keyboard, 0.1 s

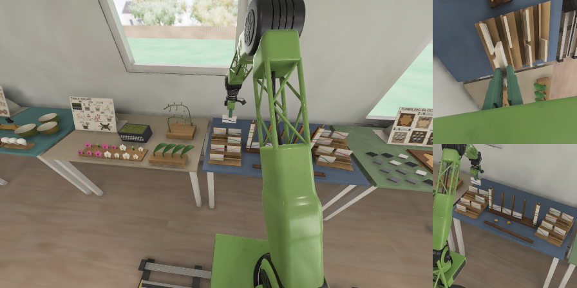R 97 569 856, 0 100 0, -11 0 -99, 10. Base. Camera 1588, 0 70 72, 100 0 0

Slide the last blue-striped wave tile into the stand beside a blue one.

> d13 r15 w2 x3
